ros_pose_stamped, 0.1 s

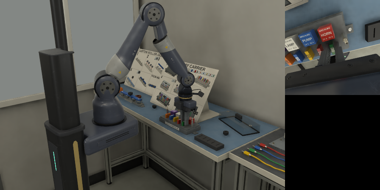R 373 -195 48, -1 0 -100, -13 -99 0, 15. Base. Camera -637 -1034 636, 63 71 -32, 74 -67 -3
pose: {position: {x: 0.3730, y: -0.1951, z: 0.0475}, orientation: {x: 0.998, y: -0.066, z: -0.007, w: 0.000}}
gripper: {position: 0.0147}
base: {forward: 0.0000, left: 0.0000, turn_left: 0.000}

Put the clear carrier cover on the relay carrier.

pose: {position: {x: 0.3731, y: -0.1947, z: 0.0664}, orientation: {x: 0.998, y: -0.066, z: -0.008, w: -0.001}}
gripper: {position: 0.0227}
base: {forward: 0.0000, left: 0.0001, turn_left: 0.000}
